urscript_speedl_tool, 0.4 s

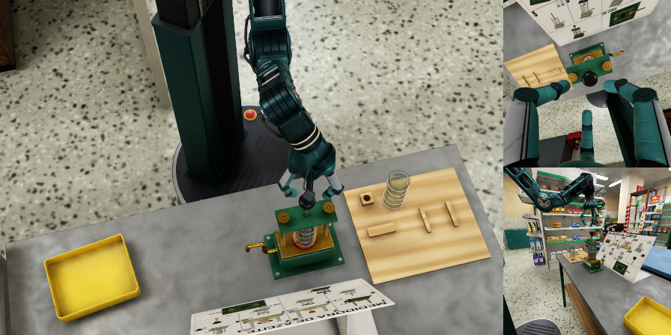R 73 1323 684, 1 100 -3, -81 3 58, 60, tips 0 -39 152, 33 19 152, -33 19 152. Base. Camera 1668, -3 88 48, 100 4 0

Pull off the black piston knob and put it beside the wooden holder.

speedl(in_tool([0.015, 0.005, 0.066, -0.06, -0.05, 0.05]), a=5)
rq_move(151)
set_thumb([0.000, 0.000, 0.000])
set_index([0.000, 0.000, 0.000])
set_middle([0.000, 0.000, 0.000])
set_base([0.000, 0.000, 0.000])
